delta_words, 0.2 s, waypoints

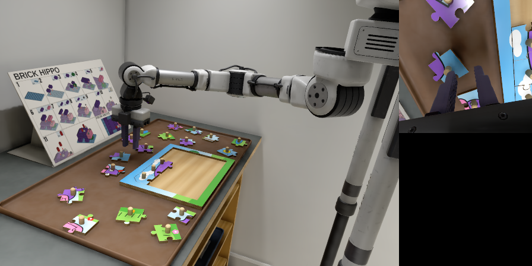R -180 415 951, 2 100 0, 93 -1 -36, 27. Base. Camera 482, 4 35 94, 99 -10 0

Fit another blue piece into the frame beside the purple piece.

R left 27 away 7 tipleft 1 B500500500
